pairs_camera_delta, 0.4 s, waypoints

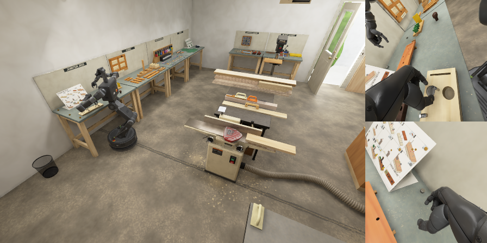R -1602 -624 3034, 1 87 50, -100 3 -2, 27, tips 15 17 124, 16 75 125, 6 44 74, -10 40 66, -21 39 59. L -1435 -297 2763, 1 80 60, 0 60 -80, 18, tips 17 -24 124, 15 -69 125, 7 -45 63, -10 -43 56, -22 -42 51. Base. Camera 2289, -1 -80 -59

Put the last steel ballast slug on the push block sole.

R: position x=-78 y=+37 z=+23 rotation rx=-3.5 ry=+13.1 rz=+11.0 grip=-2 thumb thumb_x=-1 thumb_y=+2 thumb_z=+0 index index_x=+0 index_y=+0 index_z=+0 middle middle_x=+0 middle_y=-1 middle_z=+0 ring ring_x=+0 ring_y=+1 ring_z=+0 little little_x=+0 little_y=+0 little_z=+0 | L: position x=-1 y=-27 z=-24 rotation rx=-0.1 ry=-0.4 rz=-0.3 grip=+1 thumb thumb_x=-1 thumb_y=+1 thumb_z=+0 index index_x=+0 index_y=-1 index_z=+0 middle middle_x=-1 middle_y=+1 middle_z=+10 ring ring_x=+0 ring_y=+3 ring_z=+8 little little_x=+0 little_y=+2 little_z=+5 | base forward=+0 left=+0 turn_left=+0.0
